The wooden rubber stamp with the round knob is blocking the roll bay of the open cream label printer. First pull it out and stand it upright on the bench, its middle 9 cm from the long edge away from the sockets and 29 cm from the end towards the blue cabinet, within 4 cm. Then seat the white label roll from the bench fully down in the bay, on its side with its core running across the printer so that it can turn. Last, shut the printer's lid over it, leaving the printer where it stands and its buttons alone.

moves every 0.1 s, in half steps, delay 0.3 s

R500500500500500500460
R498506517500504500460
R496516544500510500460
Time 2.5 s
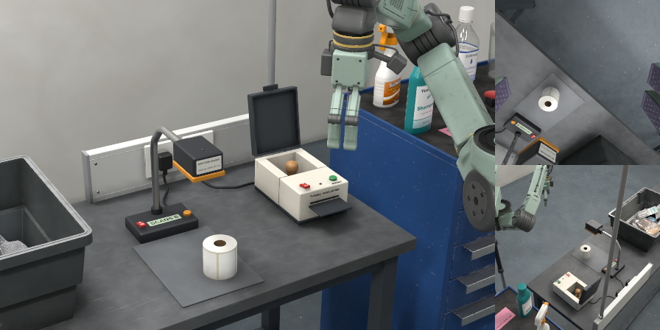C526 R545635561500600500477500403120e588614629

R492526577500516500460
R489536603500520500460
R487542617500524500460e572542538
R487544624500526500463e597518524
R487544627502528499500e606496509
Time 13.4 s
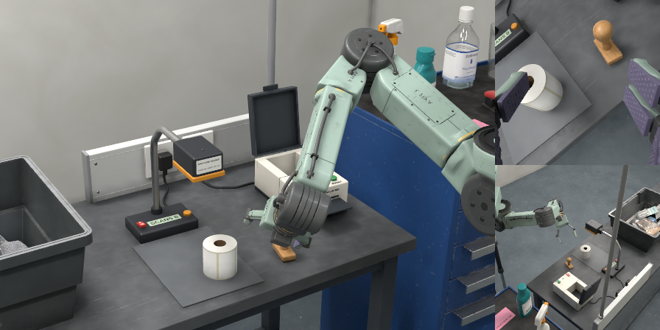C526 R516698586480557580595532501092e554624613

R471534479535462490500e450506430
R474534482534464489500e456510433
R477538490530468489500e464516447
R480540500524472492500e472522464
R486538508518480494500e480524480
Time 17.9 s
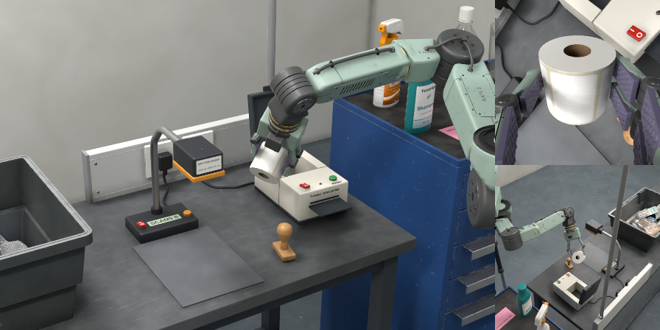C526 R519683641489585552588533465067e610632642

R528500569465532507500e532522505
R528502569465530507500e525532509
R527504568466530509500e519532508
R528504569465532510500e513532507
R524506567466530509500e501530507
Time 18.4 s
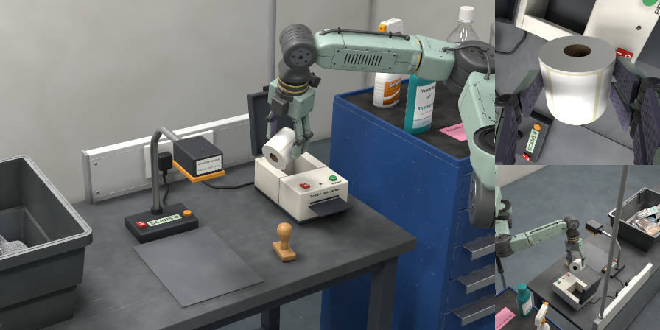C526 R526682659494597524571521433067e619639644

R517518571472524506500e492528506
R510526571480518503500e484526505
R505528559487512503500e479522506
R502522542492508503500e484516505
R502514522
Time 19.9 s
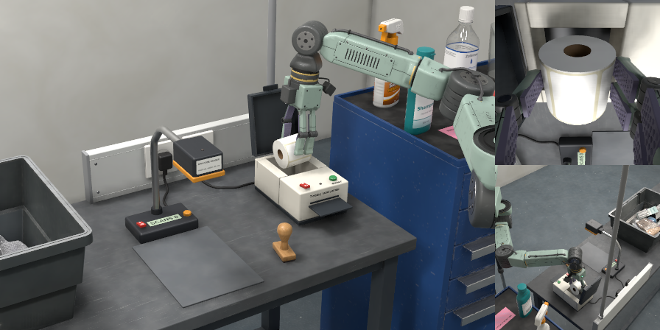C526 R532698683489599494548500412067e618654647

R500536500
R502528499
R500524500
R500516500
R500508500500500500510
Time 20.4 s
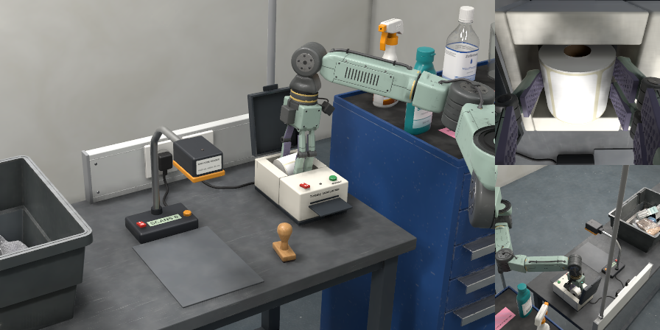C526 R532710683489599494548500412067e619659647

R500502500500500500504
hold
hold
hold
hold
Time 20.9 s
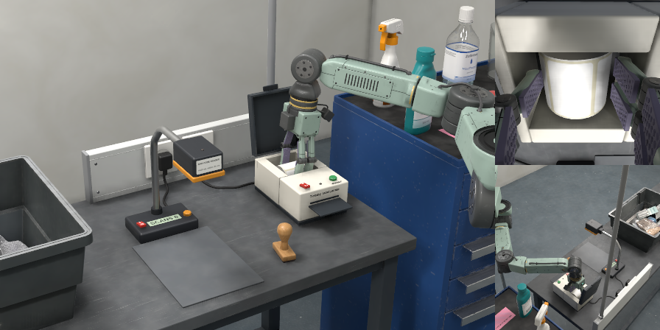C526 R532712683489599494548500412068e619661647

hold
R502484499
R502464499
R500438500e496464498
R500422500500500500460e495452496
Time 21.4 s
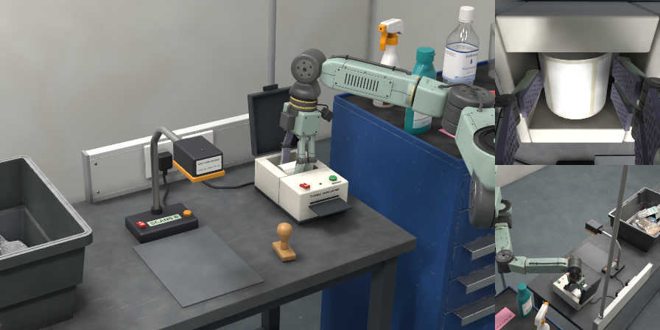C526 R532711683489599494548500412069e619660647

R497404502506500501460
R494388505508500501460
R492378509512500503460e487434490
R489378511515500503460e480428488
R485378519520502502460e475430484
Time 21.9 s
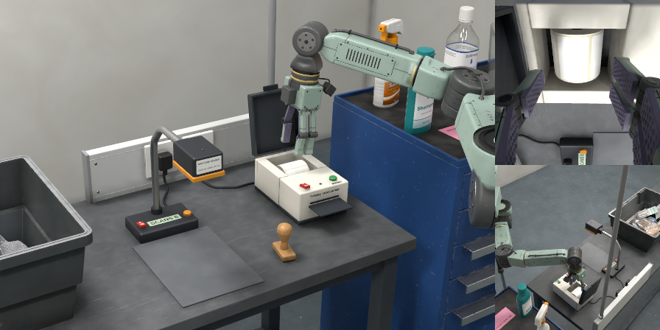C526 R531689684488599497548503412058e617649646

R478388530520502502460e465440481
R463418557521502504500e442452484
R451450584522500503500
R442480601522500503500
R438498606521502504500
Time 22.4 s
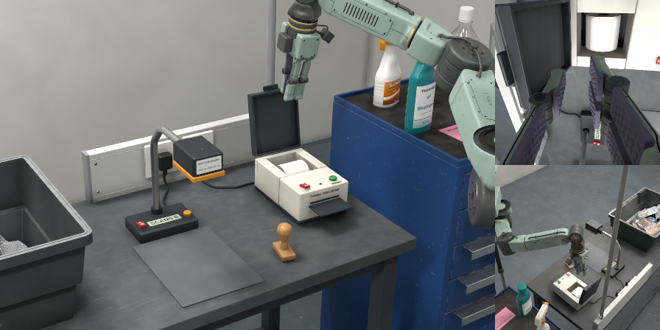C526 R525660693485598514547520414009e609633642

R447526592518502504500
R460548572517502502500
R477570546
R489578521
R499568508e530530519
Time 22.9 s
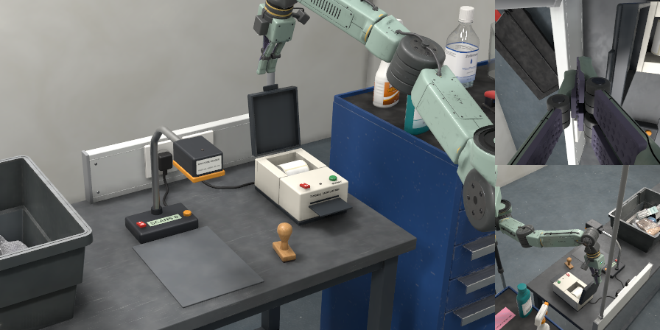C526 R512664715484594529546533417000e584634638

R500550503
R500526500
hold
R500502500
hold
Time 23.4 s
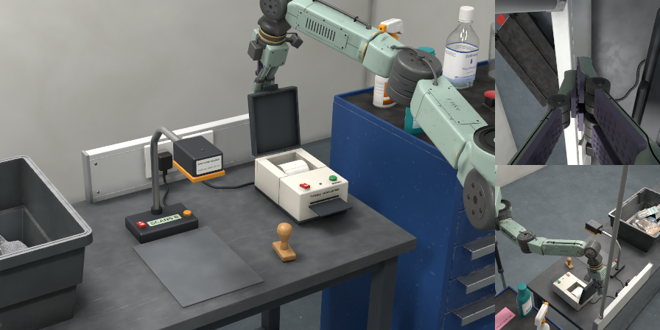C526 R512676717484594530545534418000e588641641

R503500498
R509492483
R520484464499500498500
R529478449496500498500
R535478440493500498500
R541482425492500496500e568482506
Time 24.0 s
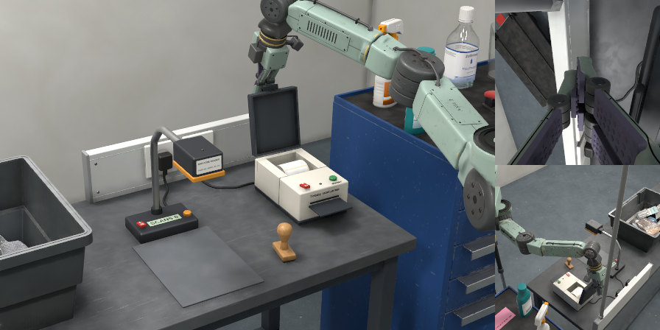C526 R514675713484594530545534418000e593640642

R547488413491498495500e575480502
R551500409488498494500
R552512407487500493500
R551530409487500493500
R546544416485500494500e556514500
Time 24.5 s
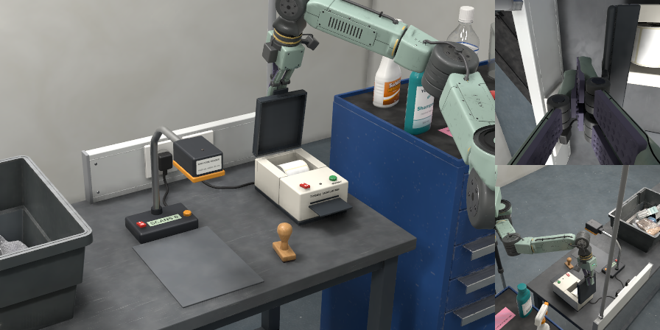C526 R523671697486596525547529416000e612637644

R544562423484500492500
R535570435485500491500
R526574449487500493500
R521572461488500494500e516532505
R513560477491500495500e508524504
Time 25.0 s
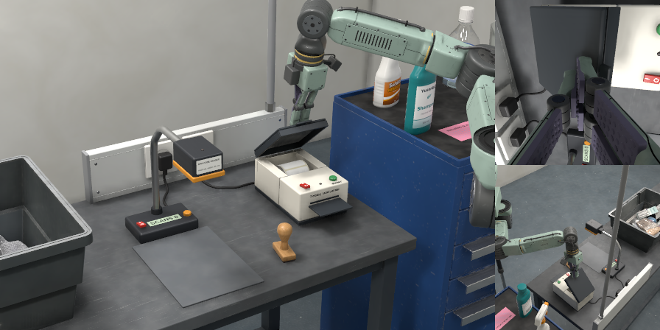C526 R536683674493599514548516414000e626642644

R507548487492500496500e507520502
R502538493
R502530496
R500526497499500498500
R502528499
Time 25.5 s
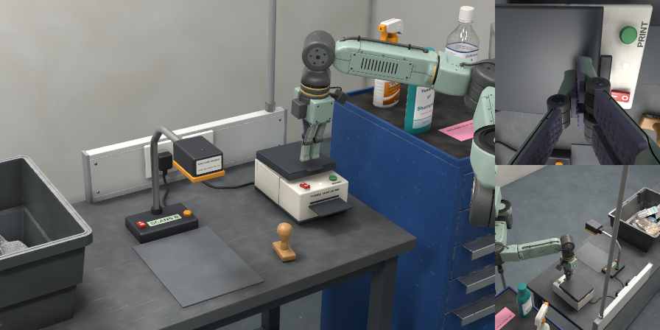C526 R539697668496600507548508413000e629648645

R502524499
R502522499
hold
hold
R502494499497500500540
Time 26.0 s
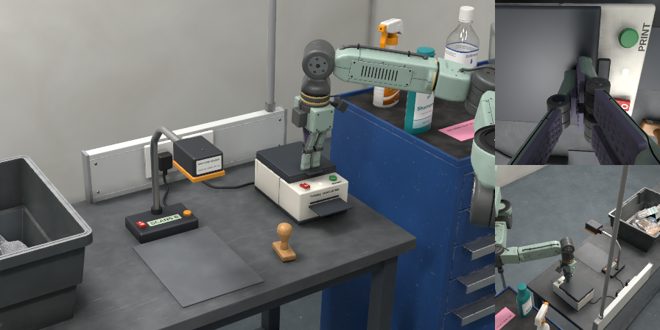C526 R539700667496600507548508413000e629650645

R502462496497500500540
R506420488500500500540e499456493
R511394479502500499540e503440488
R513392475500500500540e505442486
R514402476499500498540e505452486
R511422481499500498540e501462489
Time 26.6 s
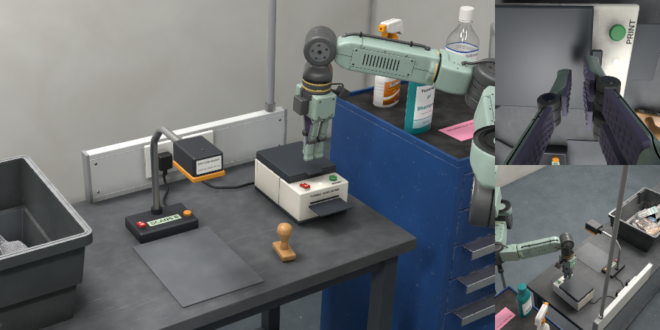C526 R540686665496600507548507413020e630643644

R507446487500500500532e501474492
R502474493
hold
R500500500
hold
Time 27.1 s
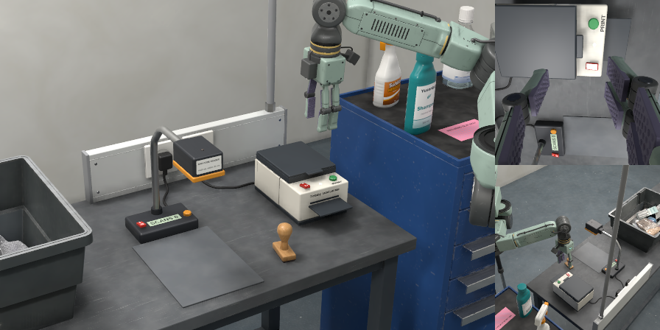C526 R543669661496600506548507413069e630634641

hold
hold
hold
hold
hold
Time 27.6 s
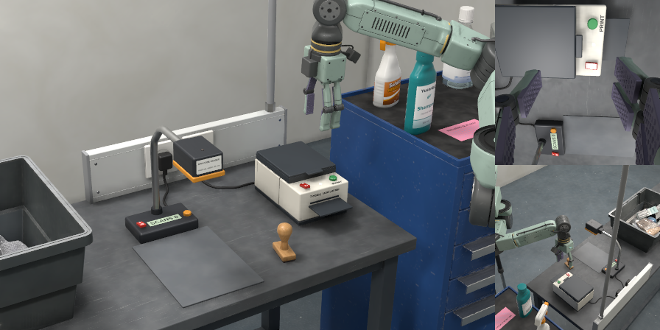C526 R543669661496600506548507413070e630634641

hold
hold
hold
hold
hold
